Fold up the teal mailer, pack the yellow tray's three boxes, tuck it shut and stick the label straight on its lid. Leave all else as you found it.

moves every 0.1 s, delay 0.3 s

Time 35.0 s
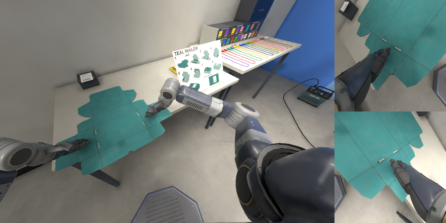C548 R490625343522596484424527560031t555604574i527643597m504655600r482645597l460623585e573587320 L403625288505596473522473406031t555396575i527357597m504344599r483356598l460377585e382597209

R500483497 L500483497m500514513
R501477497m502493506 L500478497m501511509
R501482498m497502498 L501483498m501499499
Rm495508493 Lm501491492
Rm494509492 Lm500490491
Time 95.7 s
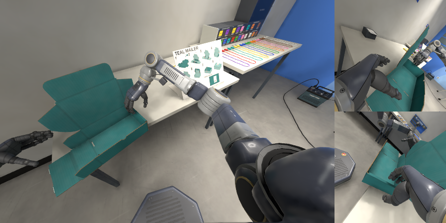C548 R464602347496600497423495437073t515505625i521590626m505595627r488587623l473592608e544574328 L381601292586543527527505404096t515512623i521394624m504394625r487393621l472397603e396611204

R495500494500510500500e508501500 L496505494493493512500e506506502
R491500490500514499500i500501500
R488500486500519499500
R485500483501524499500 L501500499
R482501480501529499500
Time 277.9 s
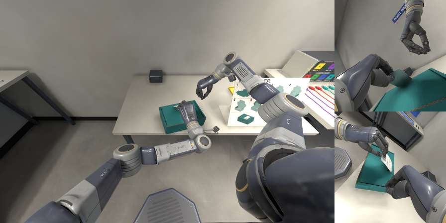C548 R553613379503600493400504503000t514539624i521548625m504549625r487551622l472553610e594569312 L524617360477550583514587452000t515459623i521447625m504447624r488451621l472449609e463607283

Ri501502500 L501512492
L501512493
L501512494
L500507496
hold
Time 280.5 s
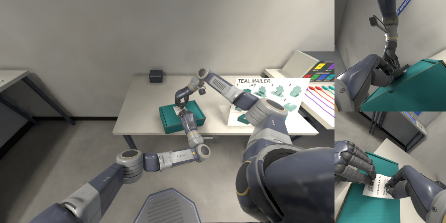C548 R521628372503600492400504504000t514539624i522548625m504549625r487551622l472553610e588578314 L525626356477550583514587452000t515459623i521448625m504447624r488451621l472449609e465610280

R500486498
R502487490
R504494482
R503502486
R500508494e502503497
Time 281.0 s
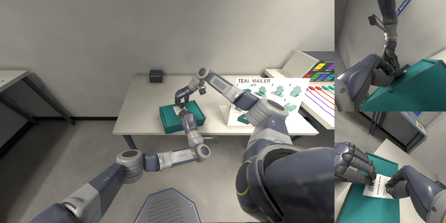C548 R521625371503600493400504504000t514539624i522548625m504549625r487551622l472553610e588577314 L525626356477550583514587452000t515459623i521448625m504447624r488451621l472449609e465610280

R499511499e499502500
R499508499
R499497499
R500487497t502515493i500495497m501497498 L500498498
R502487490t504528486i498488493m501493496
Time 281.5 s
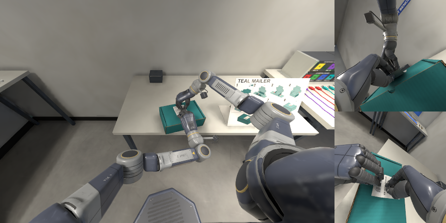C548 R522629367503600492400504504000t514539624i522548625m504549625r487551622l472553610e592579311 L525626356477550583514587452000t515459623i521448625m504447624r488450621l472449609e465610280

R504494483t505534481i498484491m501491495
R503501486t506531483
R501505494
R499510499t507529484i500481491
R499513499
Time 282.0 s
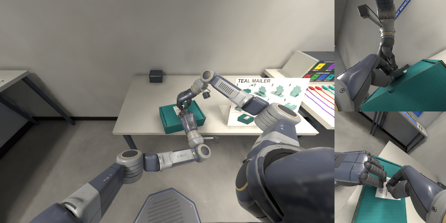C548 R524625363503600493400503504000t512546621i519550625m504550625r487551622l472553610e595579308 L525626356477550583514587452000t515459623i521448625m504447624r488451621l472449609e465610280

R499508498t506525486i500483492m501492496
Rt504517491i500488495m500494497
R500503498t503509495i501493497m500497499
Rt501501499i501498499m499499500
Rt500495501i498502501m500501501 L498500500500500500500t500494499i500504499m500501500
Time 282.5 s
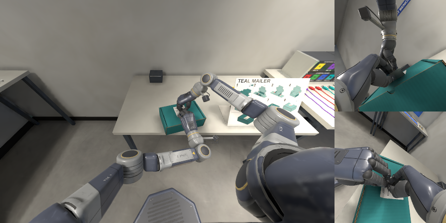C548 R524629363503600493400503504000t513546621i521550625m504550625r487551622l472553610e595581308 L525626356477550583514587452000t515460623i521448625m504447624r488449622l472449609e465610280

Ri499502501 Lt500498500i500501500r500501500
Rm500502501 L499500500t500501500i500499500m500499500r500499500l500499500
L499500500t500502500i500498500m500498500r500498500l500498500
Lt500504500i500497500m500497500r500496500l501497500
Lt500505500i500496500m500496500r500496500l500497500
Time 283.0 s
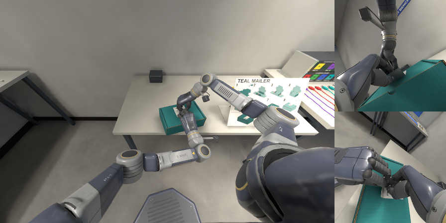C548 R523629363503600493400503504000t513542622i522549625m504549624r487551622l472553610e595581308 L525626356477550583513587452000t515460624i521447625m504447625r488448622l472449610e465610280

Lt499512501i500491500m500491500r500489500l500487500
Lt499514501r500490500
Lt499514501i500494500l501491500
Rm500501502 Lt500512500l501496499
Rm500501501 Lt500509500m500499500
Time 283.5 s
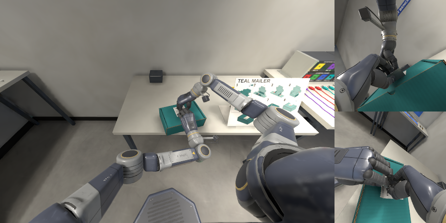C548 R524629363503600493400503504000t513542622i522549625m504549624r487551622l472553610e595581308 L525626356477550583514587452011t515465623i521440625m504439625r488440622l472440610e465610280

Lt500506501
Ri500501500 Ll500499500
Lt499504502m500498501
L500501501m500499501
L501501502t499503501
L503501504t500503501
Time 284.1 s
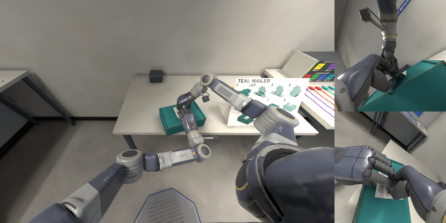C548 R524629363503600493400503504000t513541622i522549625m504549624r487551622l472553610e595581308 L525626356477550583514587452024t515475624i521436625m504436625r488435622l473433609e465610280

L505501505t501502501
Rt501503499i500502501m500500501 L505501503m500498500
Rt501507498i501500500m500500501 L500499486498501499500t504502501e494502500
Rt502511496i500498499m500499500 L493497467495501498500t505502501i500498501m501497501e482510498
Rt501504498i500500499m500502501 L482494461492499498500t503501501m500500501e475514495
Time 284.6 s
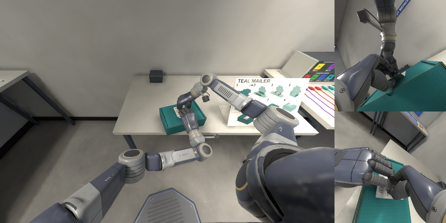C548 R524629363503600493400503504000t513540622i522548625m504548624r487551622l472553610e595581308 L527626357476550583514587452022t511474624i521436625m504437625r488435622l473433609e468609280

Rt501500500i500503501m500503502 L472491466490497498500i500499500m500501500e472514494
Rt500499500 L459489478488495496500t499497500i500501500e468512495
R499501499500500500500 L452488486488493496500t498496499
Rm499502502 L466490492492495497500
L487496496
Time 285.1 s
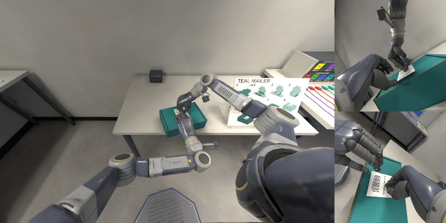C548 R524629363503600493400503504000t514541622i522549625m504548624r487551622l472553610e595581308 L515623341477564573520577439025t517475626i521435626m504435625r488435622l473433609e454615278

hold
Ri500501500
hold
hold
R498494499500498500500t500502500e499493503
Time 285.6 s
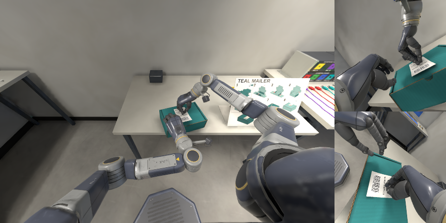C548 R524629363503600493400503504000t513540622i522550625m503547624r487551622l472553610e595581308 L506621339475569568524572435021t515471625i521436626m504435625r488435622l473433609e448617277

R498487495500496500500 L499499499
R503488479i500502501m500501500
R509495465
R508502473m501500499
R503507490
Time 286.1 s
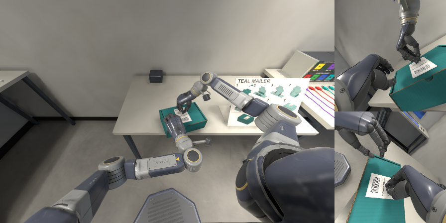C548 R523626361503600493400503501000t513540623i522548625m503550626r487551622l472553610e595579308 L506621339475569568524572435021t515471625i521436626m504435625r488435622l473433609e448617276

R500511499m501499500
R498510500i500499500e499501501
R499497500t501501500
R501487498
R503488489
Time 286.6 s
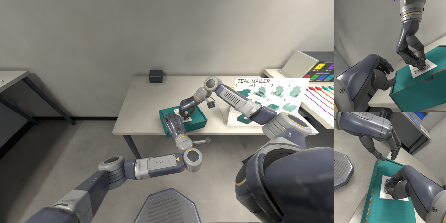C548 R526629352503600493400503501000t513541622i522550626m504550625r487551622l472553610e601583301 L506621339475569568524572435021t515471625i521436626m504435625r488435622l473433609e448617276

R505495482t501502499
R503503486
R500508494i499498499
R499510499t501502500
R499508500
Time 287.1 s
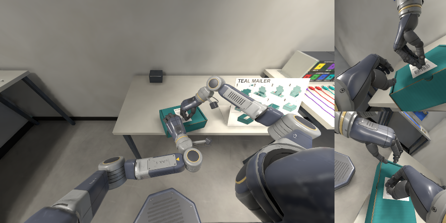C548 R528626348503600493400503501000t514541622i522550626m504550626r487551622l472553610e604582298 L506621339475569568524572435021t515471625i521436626m504435625r488435622l473433609e448617277

R499497499
R500487499e501489504
R500488499e501491503
hold
hold
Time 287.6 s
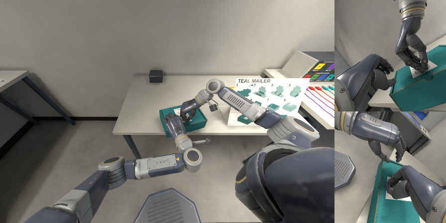C548 R528628348503600493400503501000t514541623i521550625m504550626r487551622l472553610e603583298 L506621339475569568524572435021t515471625i521436626m504435625r488435622l473433609e448617276

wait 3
R499499499
hold
hold
R493498517 L484493496497503500500t500507500i500492500m500492500r500492500l500492500
R488496532 L468487493494507499500t500516500i500484500m500485500r500486500l500484500
R488497531 L460485492492508498500t500523500i500477500m500483501r500479500l500481500e458508485
R492499520 L461484491492508498500t500526500i500475500m500480501r500475500l500480498e461506484
R497504509 L464484491493508499500t500526498i500479500m500473500r500477500l500481495e464505481
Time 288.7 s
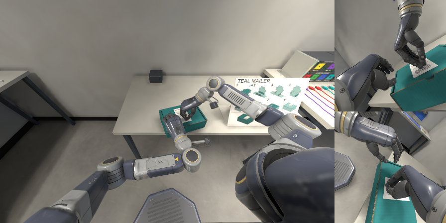C548 R526626351503600493400503501000t514541623i521550625m504550626r487551622l472553610e601581301 L503620338476570567523571433024t515472625i521434626m504434625r488433622l473431609e445618276

R500509502 L465484491493508499500t500519498i500486499m500477499r500483499l500487495e467505479
R500511499 L464484491493508499500i500491498r500490499l500491495e468503479
R499509499 L462485492493508498500r500494499e469501479
R499497499 L462485492493508498500e471498479
R499488501 L465485493494507499500i500497499e475496482
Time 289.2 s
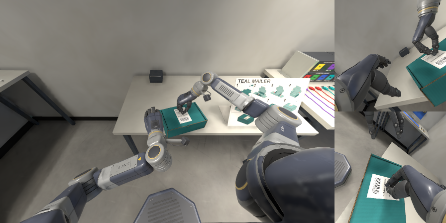C548 R524627361503600493400503501000t514541623i521550625m504550626r487551622l472553610e595580308 L484612334489580559514560421095t515509624i521399626m504398626r487399622l472401605e425622265

R496487512t501503500 L478491495496504500500
R493493522e482491518 L492497497
R494500517e486494513
R497504506t501502499
R500509499
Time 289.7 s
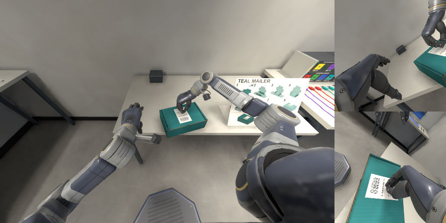C548 R523626363503600493400503501000t514541623i521550625m504550626r487551622l472553610e594579310 L467605330498586550504550414096t515513623i521395624m504394625r487394621l473399604e411621256

R500512498
R500509498
hold
hold
hold
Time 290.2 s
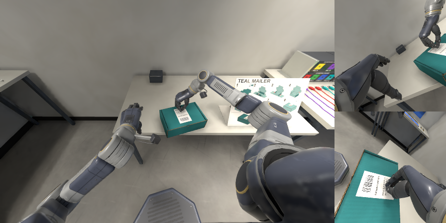C548 R521629368503600493400503501000t514541623i522550625m504549625r487551622l472553610e590580313 L467605330497587550504550413096t515513623i521394624m504394625r487394621l473399604e411621256

hold
hold
L501500500
hold
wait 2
R508483498t500497501i500503501m499506502r500505501l499504501
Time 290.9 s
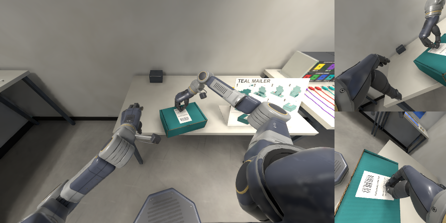C548 R521629368503600494400503501000t514541623i522550625m504548624r487551622l472553610e590580313 L467605330497587550504550413096t515513623i521394624m504394625r487394621l473399604e411621256

R515464496t500477504i502521504m499526506r499521505l496518502e510481498
R519462494t500455502i500546501m499544503r498543503l497539498
R521472493t501455499i500547498m501543500r500544499l501544492
R524480491t501468496i498530496m501528497r502530497
R527484490i499515496m501517496r502515497l503514494 L500500499
R531487487r501508498l501505497
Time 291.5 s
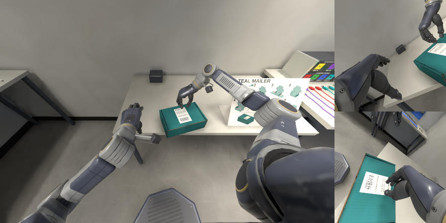C548 R526618367503600493400503501038t514520627i523572629m503573630r486572627l468572612e594574311 L467605330497587550504550413096t515513623i521394624m504394625r487394621l473399604e411621256

R534488485e519493481
R538490482
R541491480
R543493478
R546495476e518499471
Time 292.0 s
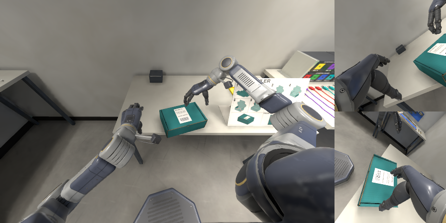C548 R542610361503600493400503501096t515488623i521605624m504606626r488606622l472602603e604571302 L467605330497587550504550413096t515513623i521394624m504394625r487394621l473399604e411621256

R550496474e518498467
R549497475e515498468
R531498484e508499481
R510499494e502499495
R499499499e499500503
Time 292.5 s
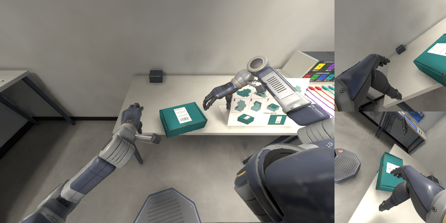C548 R567606349503600493400503501096t515488623i521606624m504606625r488607622l473601604e614571285 L467605330497587550504550413096t515513623i521394624m504394625r487394621l473399604e411621256

hold
hold
hold
hold
hold
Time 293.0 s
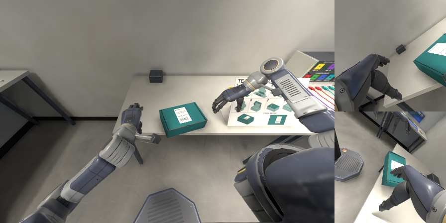C548 R576606345503600493400503501096t515488623i521606624m504606625r488607622l473601604e617571280 L467605330497587550504550413096t515513623i521394624m504394625r487394621l473399604e411621256

hold
hold
hold
hold
hold
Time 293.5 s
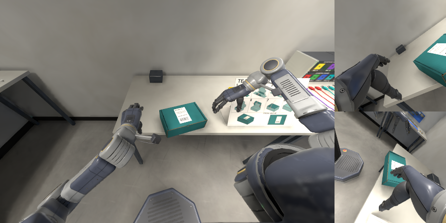C548 R575606346503600493400503501096t515488623i521606624m504606625r488607622l472601604e616571280 L467605330497587550504550413096t515513623i521394624m504394625r487394621l473399604e411621256

hold
hold
hold
hold
hold
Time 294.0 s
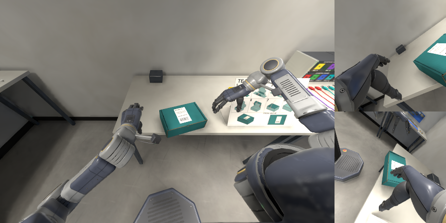C548 R575606346503600493400503501096t515488623i521606624m504606625r488607622l472602604e616571280 L467605330497587550504550413096t515513623i521394624m504394625r487394621l473399604e411621256

done
